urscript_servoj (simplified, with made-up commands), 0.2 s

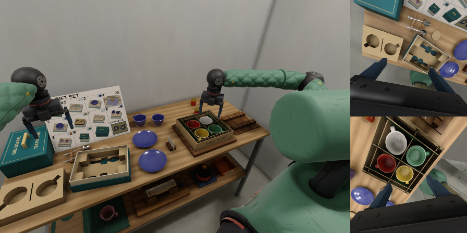R joints 102 58 -91 125 -81 93 -62, 618 -234 203, 0 0 -100, -77 -64 0, 90. L joints 119 66 -106 101 -77 98 -146, 735 474 295, 0 0 -100, 0 -100 0, 110. Torso joints 566. Base. Camera 46 355 755, 68 -43 -59, -52 -85 2
right: servoj([1.7724, 1.0115, -1.5901, 2.1843, -1.4069, 1.6262, -1.0878])
right: rq_move(45)
left: servoj([2.0800, 1.1480, -1.8553, 1.7607, -1.3400, 1.7071, -2.5412])
left: rq_move(0)
set_torso([0.566])
set_base([0.000, 0.000, 0.0000])

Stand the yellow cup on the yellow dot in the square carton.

right: servoj([1.7920, 1.0311, -1.5697, 2.1763, -1.3772, 1.6590, -1.1107])
left: servoj([2.0797, 1.1476, -1.8553, 1.7590, -1.3400, 1.7068, -2.5426])
set_base([0.000, 0.000, 0.0001])
